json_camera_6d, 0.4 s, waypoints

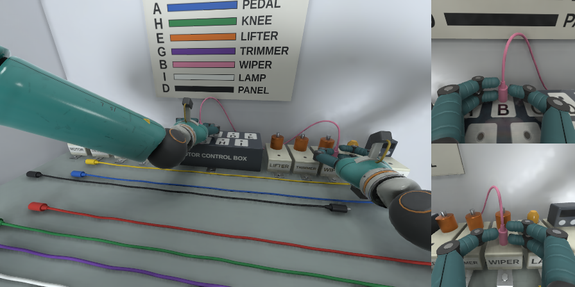R 297 18 435, 13 -33 93, 99 7 -12, 12, tips 0 -16 129, 12 12 130, -12 14 130. L -45 -58 530, 18 -29 94, 98 12 -15, 13, tips 0 16 129, 12 -13 130, -12 -15 130. Base. Head -7 25. Camera 1063, 0 -91 -42
{"right": {"position": [0.297, 0.018, 0.435], "rotation": [0.026, -0.941, -0.336, 0.991, 0.069, -0.117], "gripper": 0.012, "thumb": [0.000, -0.016, 0.129], "index": [0.012, 0.012, 0.130], "middle": [-0.012, 0.014, 0.130]}, "left": {"position": [-0.045, -0.058, 0.530], "rotation": [0.071, -0.951, -0.302, 0.981, 0.121, -0.152], "gripper": 0.013, "thumb": [0.000, 0.016, 0.129], "index": [0.012, -0.013, 0.130], "middle": [-0.012, -0.015, 0.130]}, "base": [0.000, 0.000, 0.000], "head": [-0.122, 0.436]}

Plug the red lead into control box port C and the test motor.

{"right": {"position": [0.295, 0.024, 0.420], "rotation": [0.026, -0.943, -0.333, 0.991, 0.068, -0.117], "gripper": 0.023, "thumb": [0.000, -0.020, 0.129], "index": [0.012, 0.019, 0.130], "middle": [-0.012, 0.019, 0.130]}, "left": {"position": [-0.050, -0.051, 0.508], "rotation": [0.069, -0.952, -0.297, 0.981, 0.119, -0.154], "gripper": 0.022, "thumb": [0.000, 0.021, 0.129], "index": [0.012, -0.019, 0.131], "middle": [-0.012, -0.019, 0.131]}, "base": [0.000, 0.000, 0.000], "head": [-0.120, 0.436]}
